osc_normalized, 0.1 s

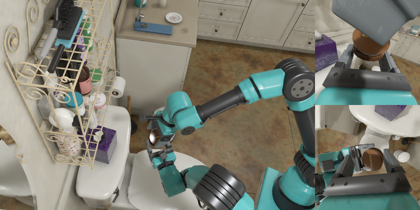R 650 -14 564, 29 28 -92, 71 -70 1, 77. L 649 -31 487, 71 -70 11, -70 -71 0, 67. Camera 471 542 1560, 19 -56 -81, -91 -42 8

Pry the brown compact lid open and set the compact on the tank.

[-0.024, 0.027, 0.041, 0.000, 0.000, 0.000, -0.62, 0.000, 0.000, 0.000, 0.000, 0.000, 0.000, -0.24]
